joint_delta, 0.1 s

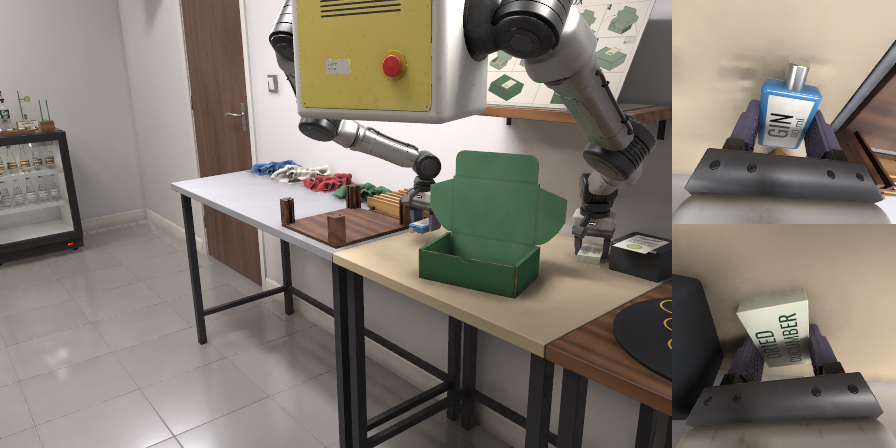R joints 46 18 -65 44 52 -59 19, 613 -229 18, 13 1 -99, -10 99 0, 54. L joints 51 31 -86 74 61 -66 35, 521 205 49, 1 0 -100, 22 98 1, 55. Torso joints 520. Base. Camera -901 -558 540, 76 58 -29, 60 -80 -4

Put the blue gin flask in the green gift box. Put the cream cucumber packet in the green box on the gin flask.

R499500500499500501500497 L491562484639473480615494 B500500500
